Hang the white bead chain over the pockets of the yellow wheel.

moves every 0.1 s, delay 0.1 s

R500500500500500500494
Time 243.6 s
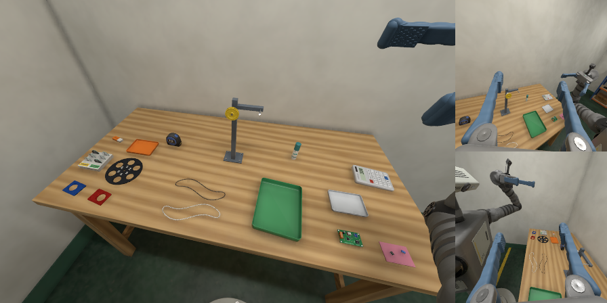C543 R549518301402510517514475596124e623594290 L467492308571507570570498429124e373547295

R496507503499500499500
R490519508498501497485
R482534515497502494500
R475548521495504492491
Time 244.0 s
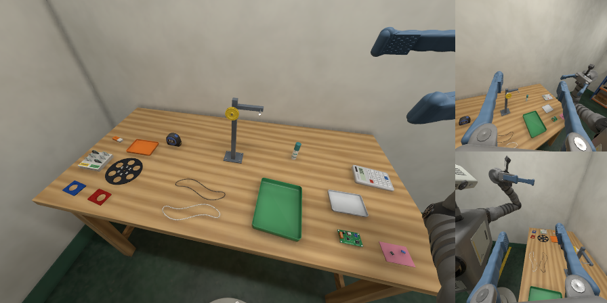C543 R547521302402512518514476596109e623595289 L467492308571507570570498429124e373547295

R471557525494505490500e497523484
R468562527494505489491
R467563528494505489500
R467564528494505488491
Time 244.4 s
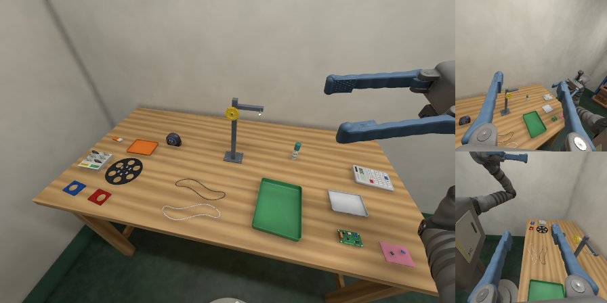C543 R538537310405522521516480597092e622602285 L467492308571507570570498429124e373547295

R467564528493505488500e499513488
R467564528493505488491e498511491
R467565526493505489500e496510494
R467565524494505489490e495509497
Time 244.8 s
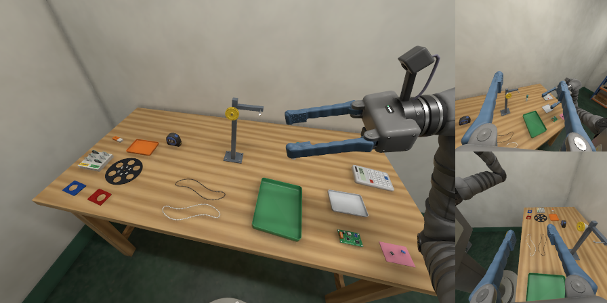C543 R528557319409535523519485597074e621606281 L467492308571507570570498429124e373547295

R467565521494505488500e493508499
R466565519494506488491e491508503
R466565516494506488500e488508505
R465566513493506488491
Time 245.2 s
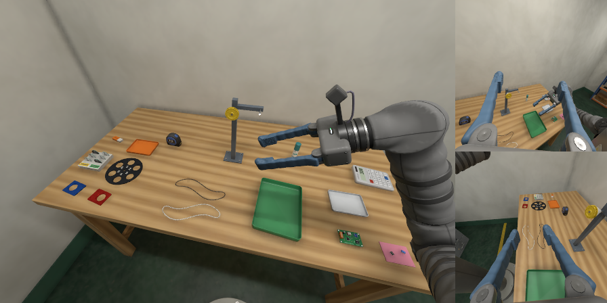C543 R518577326415547524522490597055e619610280 L467492308571507570570498429124e373547295

R465566510493505488500
R465566507493505488490
R464566503494505489500e477514509
R464567499494505489491e474516508
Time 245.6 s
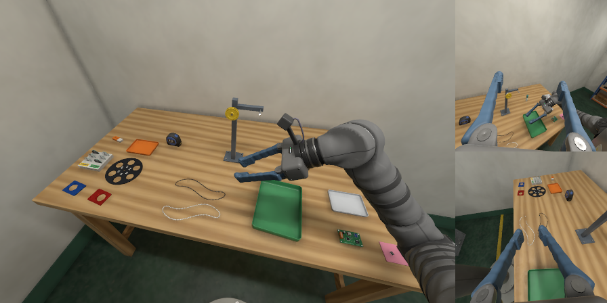C543 R507597329423559524526494596036e614612282 L467492308571507570570498429124e373547295

R464567497494505488500e470518508
R464567496494506488491
R463567495494505488500
R463567494494505489500e470512511
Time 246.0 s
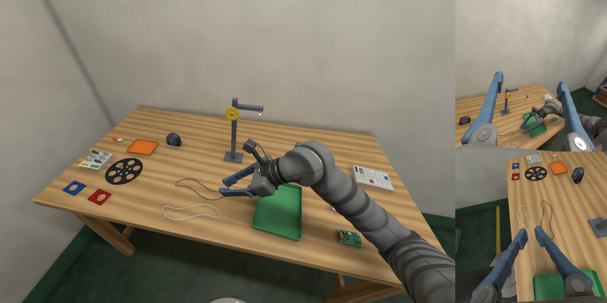C543 R496617328431569524530497595018e606618285 L467492308571507570570498429124e373547295

R467565495494504490500e475509508
R474563498496503493500
R482556500
R488547501499501498497
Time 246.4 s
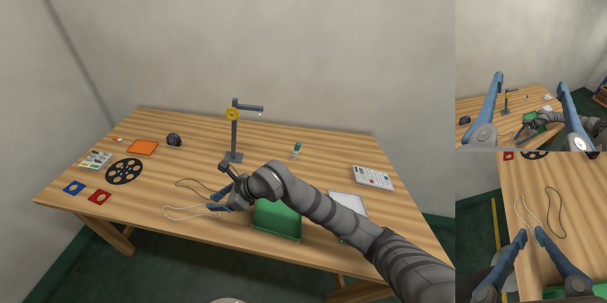C543 R486637328439576522534500594018e597622287 L467492308571507570570498429124e373547295

R493533501
R496519501
hold
hold
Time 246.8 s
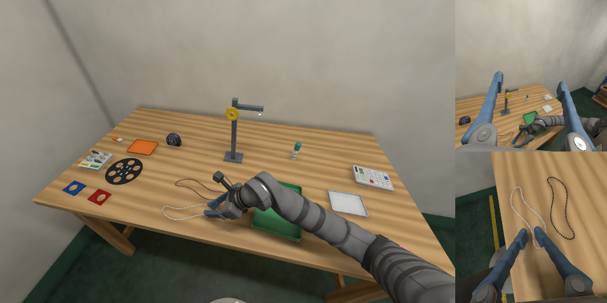C543 R483648328440577522535500594015e595625284 L467492308571507570570498429124e373547295

hold
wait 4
R499502500
R499505500
R498507501
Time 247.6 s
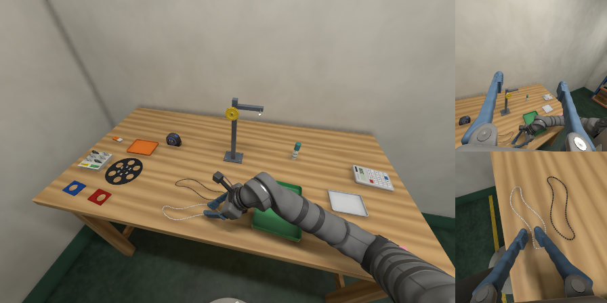C543 R483648328440577522535500594015e595626283 L467492308571507570570498429124e373547295

R499507501
R498507501500501500500
R499507501
R498507501
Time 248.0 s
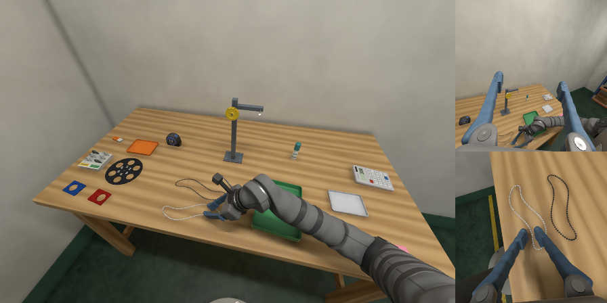C543 R483650328441577522535500594015e594626283 L467492308571507570570498429124e373547295

R499507501
R498508501
R499508501
R499507501
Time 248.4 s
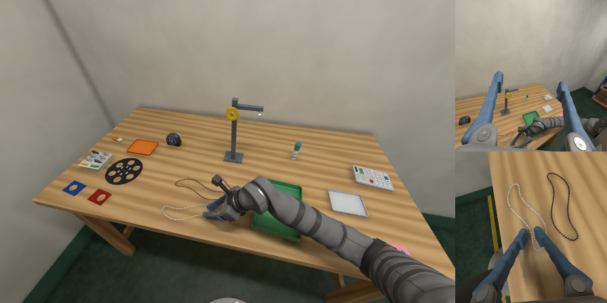C543 R482653329441577522535500593015e594627282 L467492308571507570570498429124e373547295

R499507500
R500507500
R500507500
R500507500
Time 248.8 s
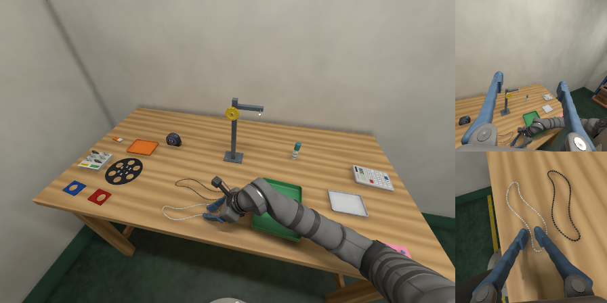C543 R482655329441577522535500594015e594628281 L467492308571507570570498429124e373547295

R500507500
R500507500
R500507500
R500500500
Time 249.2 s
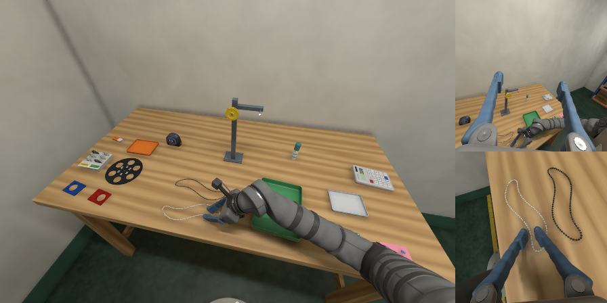C543 R482657329441577522535500593015e594628280 L467492308571507570570498429124e373547295

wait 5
R500501500
R500503500500500500485
hold
hold
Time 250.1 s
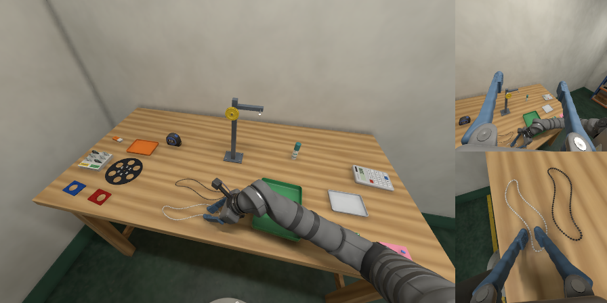C543 R482657329441577522535500594015e594628280 L467492308571507570570498429124e373547295

hold
hold
hold
R500501500
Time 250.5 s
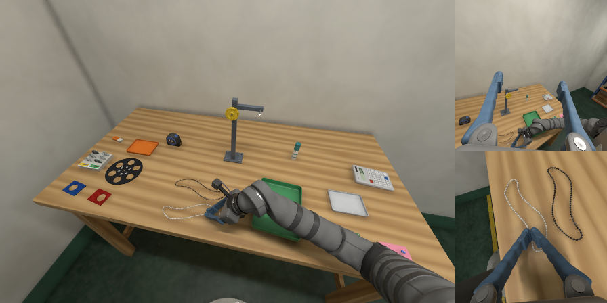C543 R482657329441577522535500594000e594628280 L467492308571507570570498429124e373547295

R500496500
R500488500
R500475500
R499464500
R500457500e503477530
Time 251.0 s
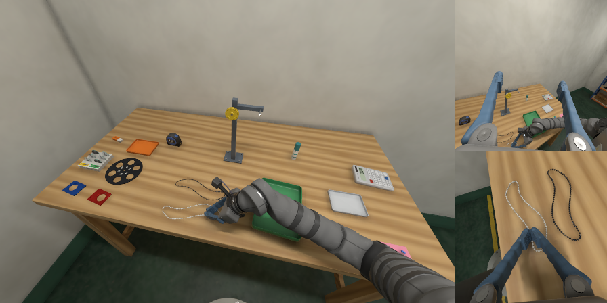C543 R482654329441577522535500594000e594628281 L467492308571507570570498429124e373547295

R500457500e504474533
R500468500
hold
hold
